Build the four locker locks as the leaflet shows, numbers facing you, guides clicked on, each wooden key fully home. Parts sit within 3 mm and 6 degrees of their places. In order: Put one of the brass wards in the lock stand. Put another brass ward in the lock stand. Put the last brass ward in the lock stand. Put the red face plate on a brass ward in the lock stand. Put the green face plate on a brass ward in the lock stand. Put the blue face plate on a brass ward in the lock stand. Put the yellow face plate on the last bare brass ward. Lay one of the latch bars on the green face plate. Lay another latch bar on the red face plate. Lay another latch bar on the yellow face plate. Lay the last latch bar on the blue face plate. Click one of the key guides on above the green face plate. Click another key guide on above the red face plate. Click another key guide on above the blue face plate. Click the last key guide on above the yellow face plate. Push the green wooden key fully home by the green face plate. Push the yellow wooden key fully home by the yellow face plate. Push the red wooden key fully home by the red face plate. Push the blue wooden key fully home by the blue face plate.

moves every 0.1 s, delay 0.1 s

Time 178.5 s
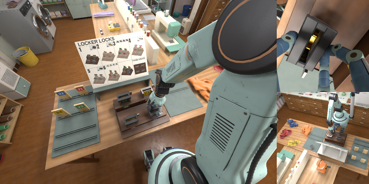C556 R523651321490599492463504593032t500447649i506507646m494507646e542515283

R500497500
hold
hold
Rt500489499i502501500m498501500
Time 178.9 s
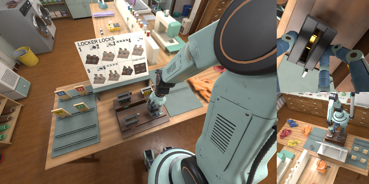C556 R523651321490599492463503593032t500447649i506507646m493507646e542514282

Rt500488499i504502500m496502500
Rt500488499
Rt500488498i503502500m497502500
Ri500500501m500500501
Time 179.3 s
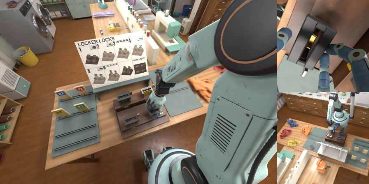C556 R523650321490599492463504593045t500435648i509509646m490509646e542514282

Rt500494499i499498500m501498500
Rt500496500i499497500m501497500
Rt500498500
Ri500497500m500497500
Ri500496500m500496500
Ri500495500m501495500
Ri500495499m501494499
R500498499t500502500
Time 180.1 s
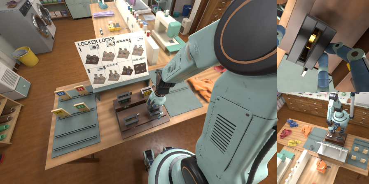C556 R523650321490599492463503593049t500426646i510507647m490507647e542514282

R500488501500498500500i499496498
R501478506500494500500i499497497m501496497
R507473518501483500500m502499497
R512474532502473500500i500502500m500503499
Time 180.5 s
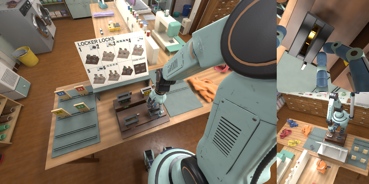C556 R523645323490599492460503591045t500428647i509503645m491502646e543512278

R514480540502468501500i501503502m499504502
R514486544502466501500t500501500
R514491546502465500500
R514495547502465500500
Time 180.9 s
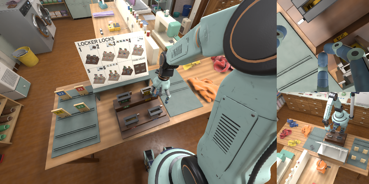C556 R529636339493599491423500564046t500429647i510505646m490506646e545514282

R514499549503465501500
R514502550503466501500
R513506550503467501500
R512509551503466501500
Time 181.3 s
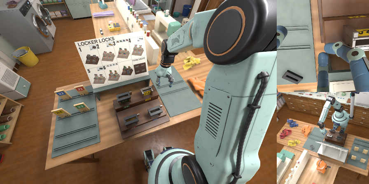C556 R535635360497600491401498516046t500429647i510506646m490506647e545522295

R511512550503467500500
R511515550504468501500
R509519549504469501500
R509521547503469501500
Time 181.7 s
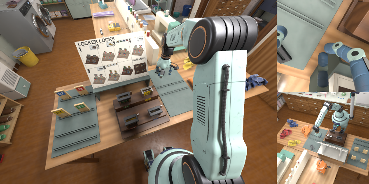C556 R541640383499600494406497465046t500429647i510506646m490506647e546536310

R509525546503470501500
R508528545504471501500
R507532543504472501500
R506532539503474501500
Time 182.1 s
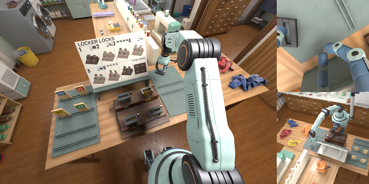C556 R545650403500600497432498427046t500429647i510506646m490506647e548557324

R504529531503479500500
R503523522503485500500
R501512511502492500500
hold
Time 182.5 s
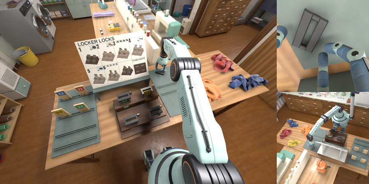C556 R547662416500600499458499409046t500429647i510506646m490506647e549581332

hold
hold
R499509498t500498500
R499518496
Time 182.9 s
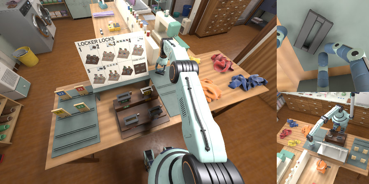C556 R547663417500600500461500408046t500429647i510506646m490506647e549583332

R500520499
R501517502m499500500
R501510502
hold
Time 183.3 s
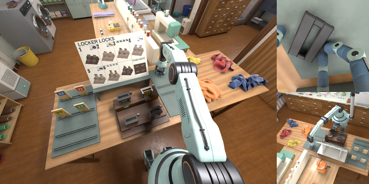C556 R547671417500600500461500408048t500427647i510506646m490506647e549587333

R500500500
hold
Rt500510501i494497498m506497498
Rt500515502
Rt500515502i495497498m506497498
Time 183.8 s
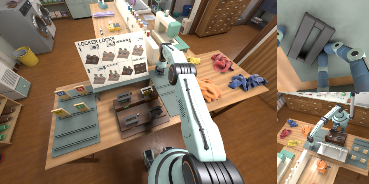C556 R547672417500600500460500408045t500430647i509505646m491506646e549588333

Rt500515501
Rt500515500
Rt500515500
Rt500515499i494495497m504495497
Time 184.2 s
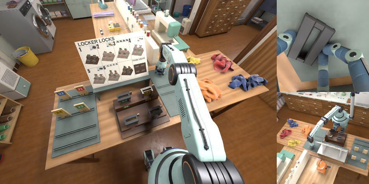C556 R547672417500600500460500408032t500444649i507505646m494505646e549588333

Rt500515499i494492495m506492495
Rt500515499i495490495m505490495
hold
Ri497493497m503492497
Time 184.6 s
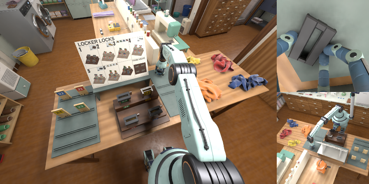C556 R547672417500600500460500408032t500446649i506506646m494506646e549588333

hold
hold
R499491499500503500500
R497480495500507500500
R492470486500517500500
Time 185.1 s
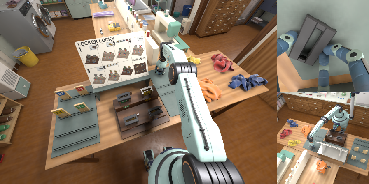C556 R546669417500600500457500410032t500446649i507506646m493506646e549586332

R487466477500527500500
R483463471500533500500
R482464469499535500500
R482465469499536500500
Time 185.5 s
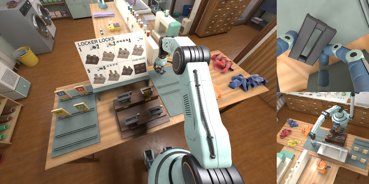C556 R540654407500600501425501434032t500446649i507506646m493506646e546562326

R481466469499536500500
R481468468499536500500
R482471468499535500500
R480473466499536500500
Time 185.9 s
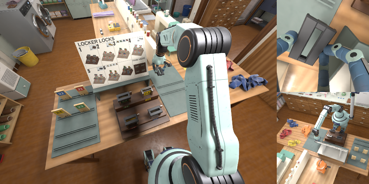C556 R533640392500600501401500484032t500446649i507506646m493506646e543543315

R480476467499535500500
R480478467499535500500
R480481466499536500500
R479486465499536500500
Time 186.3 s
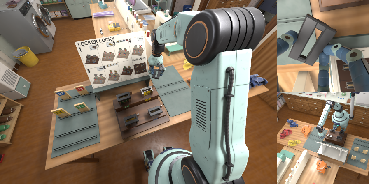C556 R524630377500600501407500537032t500446649i507506646m493506646e540529302

R478491464499536500500
R479498464499536500500
R480506466499534500500
R484512472499528500500
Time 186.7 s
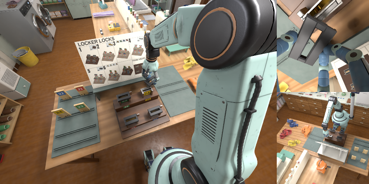C556 R515627362501600501440500580032t500446649i507506646m493506646e538520291

R488515480499522500500
R493510490500513501500
R498503497
hold
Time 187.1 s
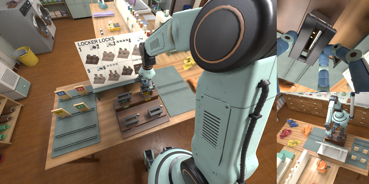C556 R511632354500600501464499593032t500446649i507506646m493506646e536518288

R500500500499500500500
hold
hold
R500504500501499501500
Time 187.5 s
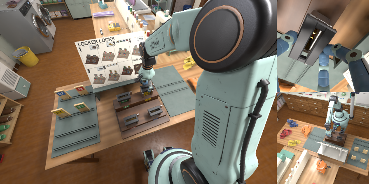C556 R511632354500600500464500593032t500446649i507506646m493506646e536519288

R499508499
R499509499
R500509500
R500509500
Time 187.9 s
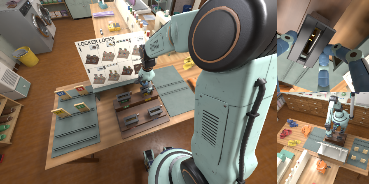C556 R510634354499600501463499593032t500446649i507506646m494506646e536519289

R500507501
R500504500
hold
R500500501
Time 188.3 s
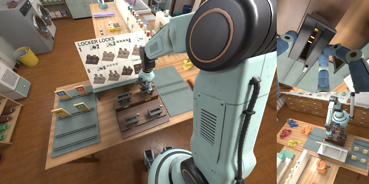C556 R510637354499600501463499593032t500446648i506506646m493506646e536520290

R500497501
hold
hold
Rt500490499i504502500m498501500
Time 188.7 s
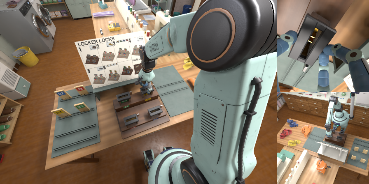C556 R510636354499600501463499593032t500446649i506506646m493506646e536520290

Rt500488499m496502500
R500498500t500488498
Rt500488497i503502500
Rt500492499i501500501m500499501
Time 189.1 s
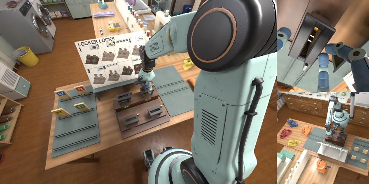C556 R510636354499600501463499593045t500434647i510508646m490508646e536519289

Rt500496500i500499501
Rt500498501i499498501
hold
hold
R500491501
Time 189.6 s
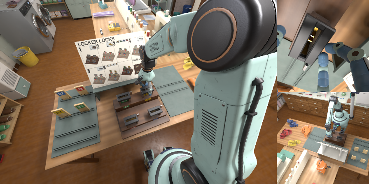C556 R510636354499600501463499593049t500427647i510507647m490507647e536519289

R499481503
R499475502
R500477501t500501500
R500487500m499499500
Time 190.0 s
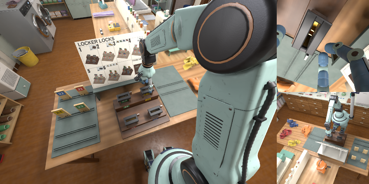C556 R510627355499600501463499593049t500427647i510506647m490507647e537518286

R500495500
hold
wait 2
Rt500509501
Rt500515503
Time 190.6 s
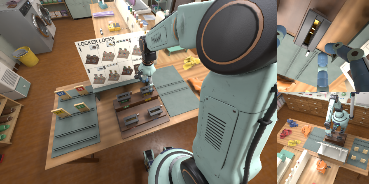C556 R510625355499600501463499593048t500428647i510506647m490506647e537517285

Rt500515502
Rt500515501
Rt500515500
Rt500515500
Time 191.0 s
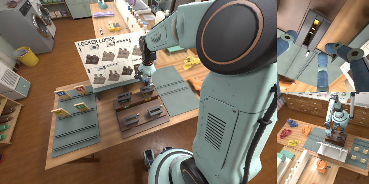C556 R510625355499600501463499593035t500448649i510506647m490506647e537517285

Rt500514499
Rt500512498
Rt500508498
hold
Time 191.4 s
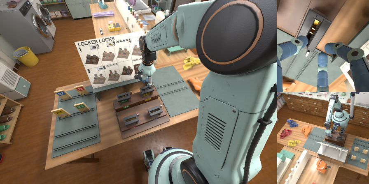C556 R510625355499600501463499593023t500465648i510506647m490506647e537517285

Rt500502499
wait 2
B500502500
B500505500
R499500500 B499509500
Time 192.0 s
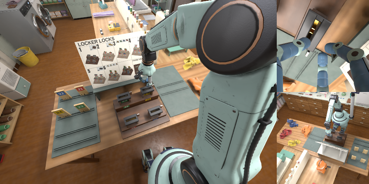C556 R510625355499600501463499593021t500468647i510506647m490506647e537517285

B498514500
B498518500
B498521500
B497523500
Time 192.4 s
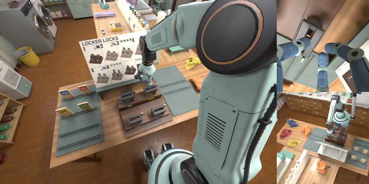C556 R510625355499600501463499593021t500468647i510506647m490506647e538517285

B497526499
B497529499
B496532500
B496534500
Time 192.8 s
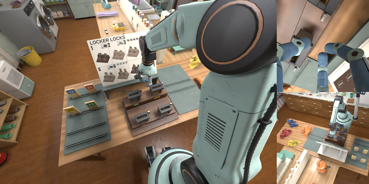C556 R510625355499600501463499593021t500468647i510506647m490506647e537517285

B496536500
B496537500
B496537500
B496538499
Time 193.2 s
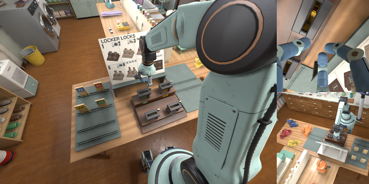C556 R510625355499600501463499593021t500468647i510506647m490506647e540517285

B496537499
B495537500
B495536500
B496536500
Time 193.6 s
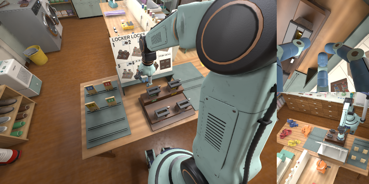C556 R510625355499600501463499593021t500468647i510506647m490506647e539517285

B497534500
B497532500
B496529499
B497526499
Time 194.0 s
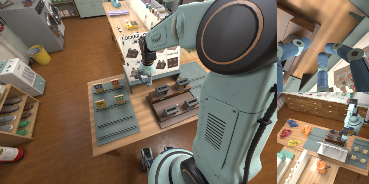C556 R510625355499600501463499593021t500468647i510506647m490506647e539517285

B497524500
B498521500
B498517500
B498513500
